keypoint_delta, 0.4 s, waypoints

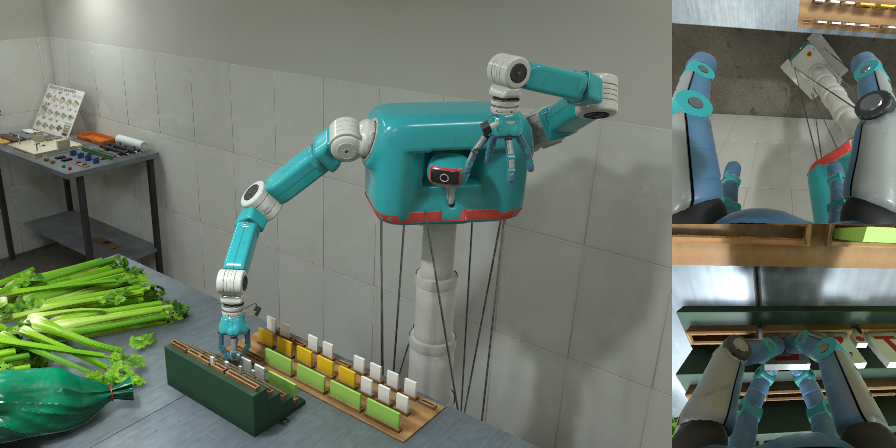R -265 1018 1645, 0 100 -10, 10 -10 -99, 5, tips 0 -9 122, 9 0 123, 0 10 122, -9 0 123. L 365 442 1504, 0 100 0, -99 0 -14, 126, tips 0 73 123, 73 0 123, 0 -73 123, -73 0 123. Base. Camera 1063, 0 36 93, 100 -1 0

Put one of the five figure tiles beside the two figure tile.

R500500500499501505500500494t500497501i503500500m500504500r497500500 L500500500 B500500500
